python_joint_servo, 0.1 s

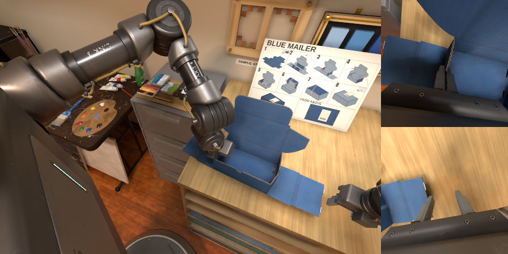R joints 102 32 -126 88 -47 3 -50, 626 -273 36, 23 11 -97, 31 -95 -4, 52. L joints 100 4 -126 111 -62 -26 35, 513 92 12, 42 4 -91, 32 -94 10, 2. Torso joints 764. Base. Camera 205 -134 584, 39 52 -76, 77 -63 -3
right.servo_j([1.777, 0.558, -2.205, 1.542, -0.828, 0.055, -0.872])
right.gripper.move(0.052)
left.servo_j([1.743, 0.065, -2.196, 1.941, -1.090, -0.455, 0.619])
left.gripper.move(0.002)
torso.move(0.764)
base.move(0.000, 0.000, 0.000)

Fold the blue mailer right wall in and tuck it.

right.servo_j([1.724, 0.562, -2.200, 1.517, -0.780, 0.049, -0.902])
left.servo_j([1.740, 0.067, -2.198, 1.941, -1.086, -0.459, 0.616])
left.gripper.move(0.000)
